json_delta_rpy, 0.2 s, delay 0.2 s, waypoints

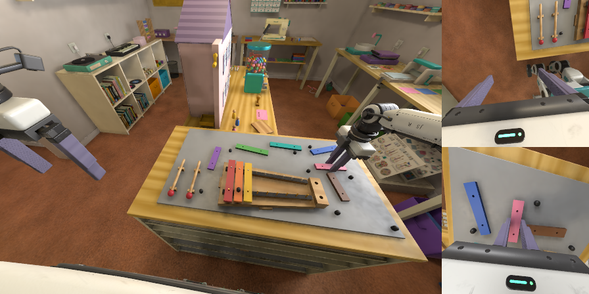R 581 -406 25, 0 0 -100, -100 -8 0, 27. L 293 373 259, 0 0 -100, 0 -100 0, 128. Base. Head 8 47. Camera 149 11 534, 68 9 -73, 13 -99 0

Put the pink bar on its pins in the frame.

{"right": {"position": {"x": -1.3, "y": 1.9, "z": 16.0}, "rotation": {"roll": -0.2, "pitch": -0.1, "yaw": 0.2}, "grip": 0.00}}
